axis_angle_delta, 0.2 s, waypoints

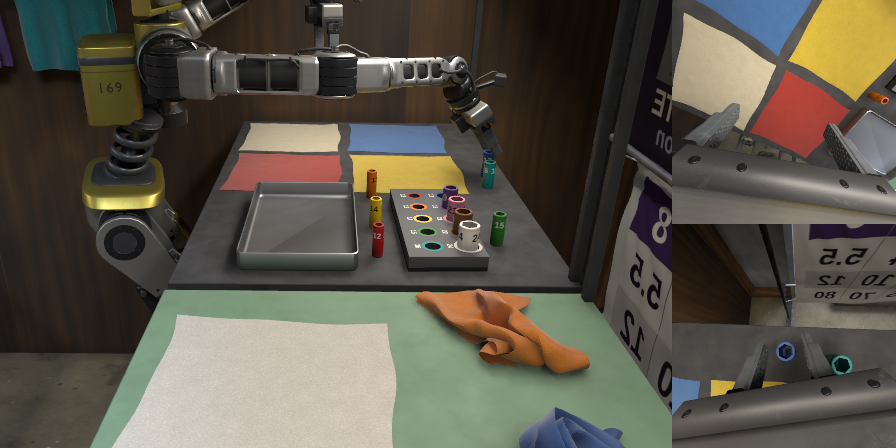R 730 -212 71, 56 -2 -83, -2 -100 1, 44. L 403 7 243, 0 0 -100, 0 -100 0, 110. Base. Camera 15 -1429 507, 25 87 -42, 96 -27 1

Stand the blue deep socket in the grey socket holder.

right position: 0.0 0.0 -2.4; rotation: 0.22 -0.97 0.08 0.1
left position: 0.0 -0.1 0.0
base: 0.0 0.0 0.0
